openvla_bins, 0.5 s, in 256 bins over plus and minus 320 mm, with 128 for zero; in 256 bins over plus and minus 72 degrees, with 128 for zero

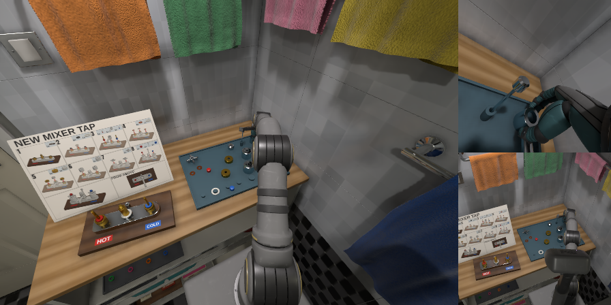R 123 -77 921, -3 68 74, 11 -73 67, 37, tips 13 15 105, 20 65 106, 5 65 106. Base. Camera 624, 0 -72 -69

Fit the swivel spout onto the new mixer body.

128 128 128 128 128 128 46 128 129 128 128 126 128 128 127 128 128 128 128
